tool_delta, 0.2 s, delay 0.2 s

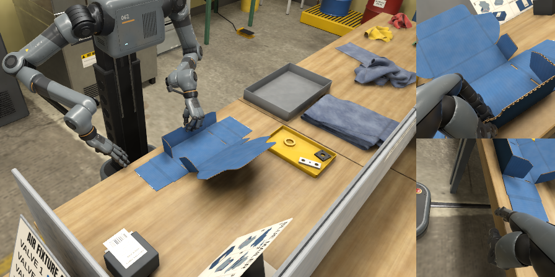R -379 955 962, -29 96 -3, 95 29 10, 50, tips 27 82 94, 33 143 96, 6 153 101, -22 145 96. L -34 931 1143, -21 97 -14, -62 -2 78, 0, tips 18 -32 123, 23 -46 123, 6 -47 121, -13 -46 120. Base. Camera 1804, 4 65 76, 100 -5 0

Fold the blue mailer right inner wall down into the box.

R490505499500499498501t500500500i500500500m500499500r500502496 L503490485485501495500t504475491i499513493m500503498r500502499 B500500500
